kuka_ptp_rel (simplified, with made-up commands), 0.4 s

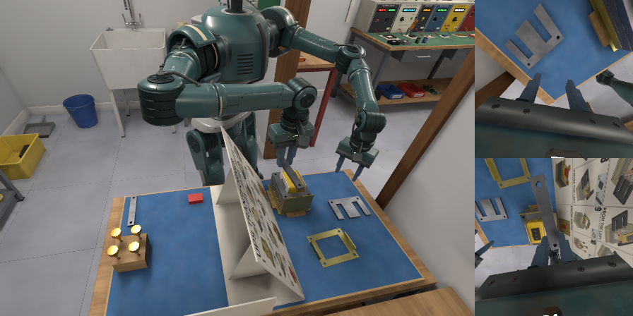R joints 101 52 -100 115 -85 86 93, 410 -207 225, 0 0 -100, -51 -86 0, 20. L joints 85 7 -103 62 -88 75 -35, 541 17 104, 0 0 -100, -100 0 0, 50. Torso joints 492. Base. Camera 641 -699 693, -48 58 -66, 75 66 4

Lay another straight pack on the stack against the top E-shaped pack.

R: PTP_REL {A1 -5.96, A2 -16.48, A3 -2.56, A4 -2.90, A5 -5.66, A6 -5.95, A7 16.35}
R: GRIP(8.6)
L: PTP_REL {A1 0.08, A2 0.02, A3 0.03, A4 0.07, A5 0.03, A6 0.07, A7 0.04}
